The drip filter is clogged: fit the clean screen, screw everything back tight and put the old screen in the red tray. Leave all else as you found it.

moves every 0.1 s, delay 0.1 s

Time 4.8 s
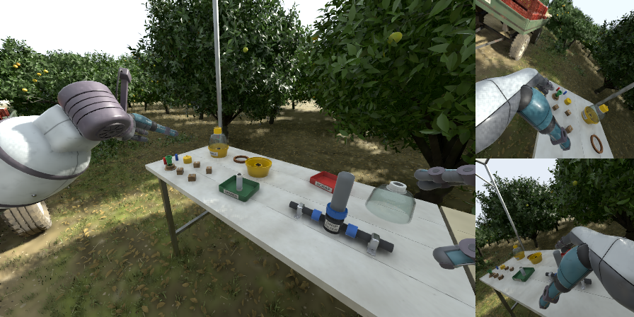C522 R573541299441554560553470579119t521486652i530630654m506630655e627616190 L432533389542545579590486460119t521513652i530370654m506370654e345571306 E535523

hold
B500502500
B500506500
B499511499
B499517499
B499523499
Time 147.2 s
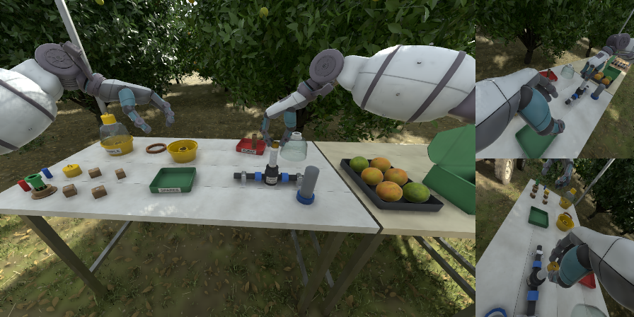C530 R535561384501600499411501546019t520539653i534578654m509577654e634523295 L437540376557574465448500415059t521482653i534402654m509402654e351554281 E499530

R499499499501539501500t503515496e508476485
R499499499501539501500
R499499499501540500500e498490499
R499499499501541500500e493509510
R499499499501542500500e487513517
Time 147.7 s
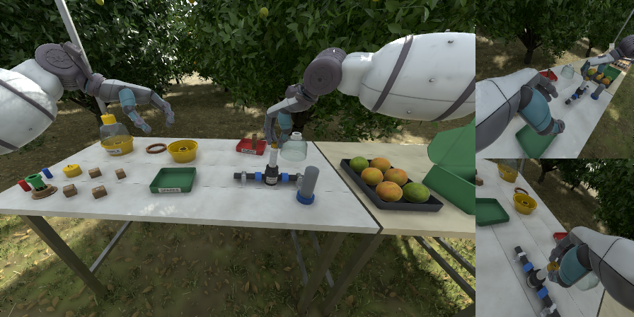C530 R535561384500600499462501592019t521539653i534578655m509577654e637514290 L437540376557574465448500415059t521482653i534402654m509402654e352554281 E499530

R499499499501546500500
R498499500501550500500e468485524
R498499500501554499500
R498499500500555499500e453481530
R498499501500556499500e449480529
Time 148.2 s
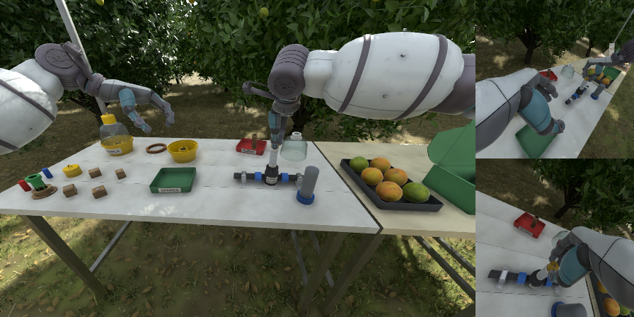C530 R535561384499600500546501589019t521539653i534578655m509577654e625513300 L437540376557574465448500415059t521482653i534402654m509402654e352554281 E499530

R498499500500556499500e444466523
R498499501500556499500e440457517
R499499501499556498500e438451510
R499499501499556499500e441463509
R500499502500556499500e447475508
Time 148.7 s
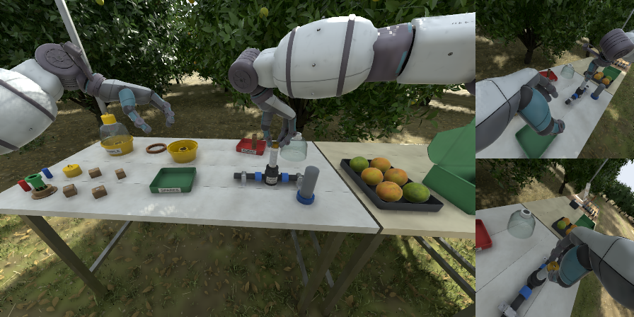C530 R534562384499600500599501510019t521539653i534578655m509577654e598496311 L437540376557574465448500415059t521482653i534402654m509402654e352554281 E499530

R500499501500543499500
R500498501499521499500
hold
hold
R500499500500501500500
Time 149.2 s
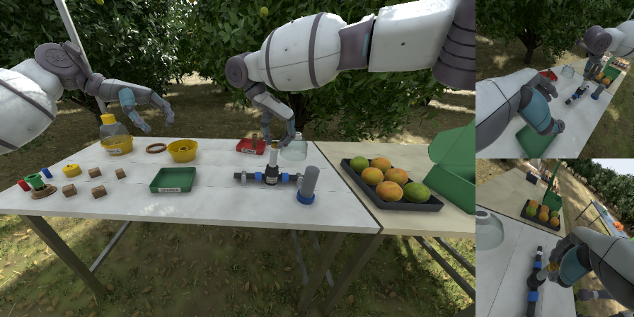C530 R534561384500600500593500463019t521539653i534578655m509577654e584491313 L437540376557574465448500415059t521482653i534402654m509402654e352554281 E499530

R500499500500503500500t502507498i499496499m500496499e496497500
R500499500500503500500t500499500i500499500m500500501e496496499
R500499500500501500500i500501500m500501500
R500499500500494500500
R500500500500475500500t500500499i500501500m500501499
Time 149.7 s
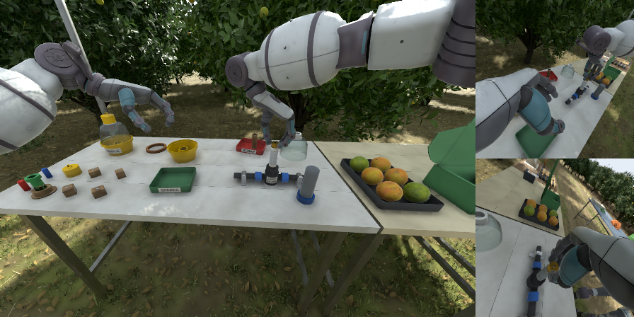C530 R534561384500600500592500461022t520537653i534579655m509578655e583490313 L437540376557574465448500415059t521482653i534402654m509402654e352554281 E499530

R501500499500456500500t500499500i500502500m500502500e525488486
R501499498501447500500t500495500i500506500m500506500
R501499498501445500500t500493501m500507500e542491478
R501500499500445500500t501495500i499503500m500504500e551506479
R501501499500445500500t501499500e561529483
